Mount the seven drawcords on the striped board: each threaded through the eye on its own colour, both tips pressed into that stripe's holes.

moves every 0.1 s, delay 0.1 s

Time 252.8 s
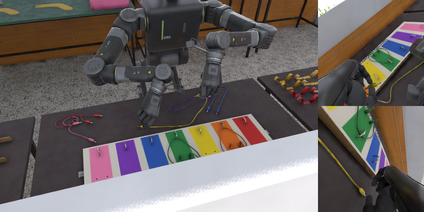C540 R483679431446584499502500400013t517527606i518567607m506544574r490540566l479539559e432644476 L542651440482598501507500600001t518466607i519445608m507455563r490457556l478458551e616619509

hold
hold
R501507500t500503500i500498500
R502515500t500502500i500499500
R502518501501499501500t500504499i500496499m500500498r500500498l500501498
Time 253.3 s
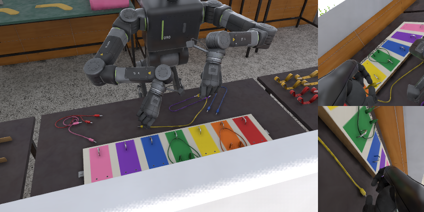C540 R483681431446584499502500400012t517528606i518566607m506544574r490540566l479539559e432644476 L542651440482598501507500600001t518466607i519445608m507455563r490457556l478458551e616619509

R501513501t500499500i499500500m500500501r499500500l500501500
R500508501t500501499i500498499m500500499r500500499
Rt500500501i500500501m500500501r500500501l500500501
Rt500501500i500499500
Rt500501501i500499501
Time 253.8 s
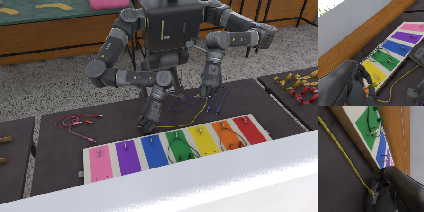C540 R483686431445584499503501400009t517530606i518564607m506543574r490540566l479539559e433647477 L542651440482598501507500600001t518466607i519445608m507455563r490457556l478458551e616619509

Rt500504500i500496500
Ri500496500
Rt500504500i500495500
Ri500495500
Rt500502500i500495500
Rt500502500i501495500
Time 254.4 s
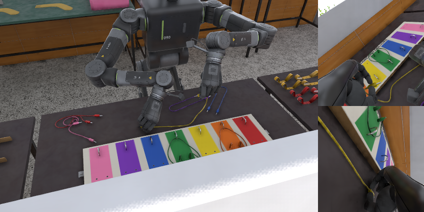C540 R483686431445584499503501400001t517535606i518558608m506543574r490540566l479539559e433647477 L542651440482598501507500600001t518466607i519445608m507455563r490457556l478458551e616619509

Rt500502500i500497500
Rt500500499i500498499
Rt501502497i501496497m500500498r500500498l500500498
Rt501504497m500500497r500500497
Rt501506497i501494497m500500497l501500497
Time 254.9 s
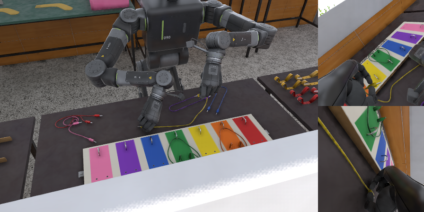C540 R483686431445584499503501400000t518535606i519556608m507544572r490540564l478539558e433647477 L542651440482598501507500600001t518466607i519445608m507455563r490457556l478458551e616619509

Rt501507497m500500497r500500497
Rm500500497r500500497l501501498
Ri501494497m500500497l500500498
Rm500500497r500500497l500500498
hold
Rm500500497r500501497l500501498
hold
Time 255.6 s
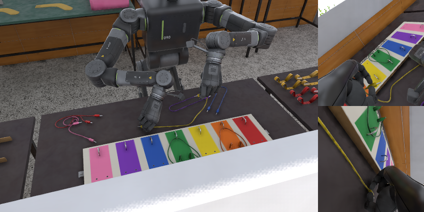C540 R483686431445584499503501400000t518535606i519556608m507544565r490541558l479540553e433647477 L542651440482598501507500600001t518466607i519445608m507455563r490457556l478458551e616619509

R500500500
Rm500501498r499501499l500501498
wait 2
Rt501506497r500501499
R500499501 L501499501499500499500
R500498501 L504498501499502496500
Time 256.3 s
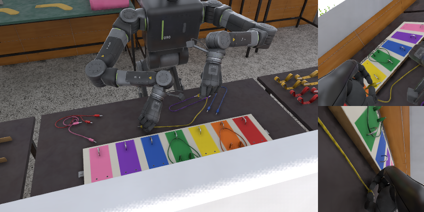C540 R483686431445584499503501400001t517535606i519556608m507545563r490542556l478542551e433647477 L542651440482598501507500600001t518466607i519445608m507455563r490457556l478458551e616619509

R500497501499500499500 L508497502498505492500
R500495501 L512496502497507488500
R500493502 L514496503497508486500
R500485501 L516496503497509485500
R500476501 L516497503497509485500
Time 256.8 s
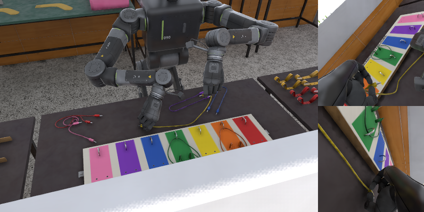C540 R483685431446584498503500400001t518535606i519556608m507545563r490542556l478542551e432647477 L547650440499600498518502598001t518466607i519445608m507455563r490457556l478458551e617616509

R498463501e500482493 L516497503496509485500
R497455502e496467490 L514496503497508486500
R494447502e493449489 L512497503498507488500
R493444502500501500500e492442491 L509497502498505491500
R493450501e492449496
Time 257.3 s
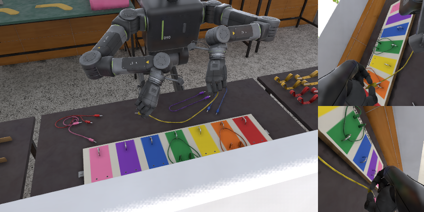C540 R481664431446584498503499400001t518535606i519556608m507545563r490542556l478542551e430634473 L555649441522597493532500595001t518466607i519445608m507455563r490457556l478458551e618611510

R495462502e495463499
R497477501e498479500 L500499501500500500500
hold
R500498501
hold
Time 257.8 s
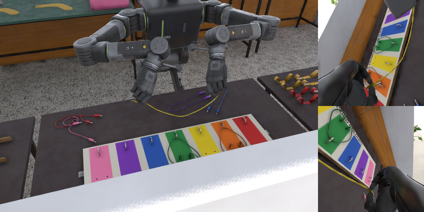C540 R479651431446584499502500400001t518535606i519556608m507545563r490542556l478542551e428617473 L556649441525597492533500594001t518466607i519445608m507455563r490457556l478458551e618611511

hold
Lt499493496i501505497
hold
hold
hold
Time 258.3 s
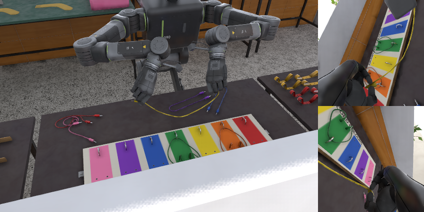C540 R479651432446584499502500400001t518535606i519556608m507545563r490542556l478542551e428617473 L556649441525597491533500594001t517465606i519444608m507455563r490457556l478458551e618611511

hold
hold
hold
hold
R515498497500498500500e513491494 L513499498497503497500
R531498492500496500500e526481489 L527499494495506493500
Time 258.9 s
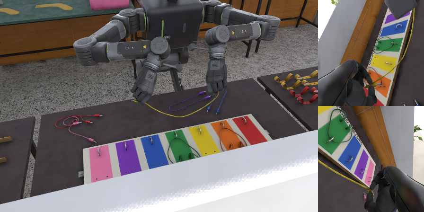C540 R479651431446584499502500400001t518535606i519556608m507545563r490542556l478542551e429616472 L556649441525596491533500594001t517465606i518444608m507455563r490457556l478458551e619611511

R547497488500495500500e539473486 L540499491493508490500
R553496487500495500500e546470487 L545498490491509489500
R554496486500495500500e550474489 L547499490491509488500
R553496486500494500500e549485492 L547499490491510487500
R553496486499494500500t500506498i501493496r500501500e549495494 L546498490491510487500
